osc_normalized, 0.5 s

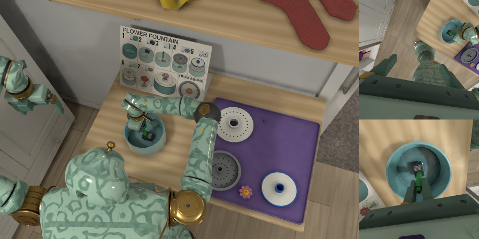R 447 -33 989, 0 -1 -100, -95 31 0, 15. L 327 217 1367, 0 -1 -100, 2 -100 1, 110. Base. Camera -164 -280 2279, 45 6 -89, 3 -100 -6

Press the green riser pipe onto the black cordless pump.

[0.000, 0.004, -0.028, 0.006, 0.000, -0.001, 0.98, 0.000, 0.000, 0.000, 0.000, 0.000, 0.000, -1.00, 0.000, 0.000, 0.000]
